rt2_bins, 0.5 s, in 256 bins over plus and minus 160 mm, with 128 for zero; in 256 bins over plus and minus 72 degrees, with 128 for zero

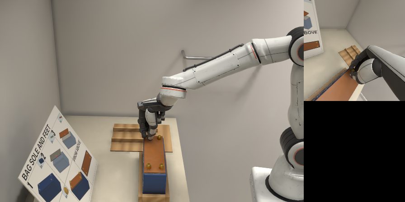R 597 -84 140, 1 0 -100, 54 -84 1, 4, tips 20 54 175, 34 78 178, 8 81 177, -14 57 89, -30 56 80. Base. Camera 431 1058 862, 12 -89 -45, -99 -16 4

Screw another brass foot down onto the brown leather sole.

0 130 128 128 129 128 31 255 128 128 128 128 128 128 128 127 128 128 129 124 127 129 125 128 128 128
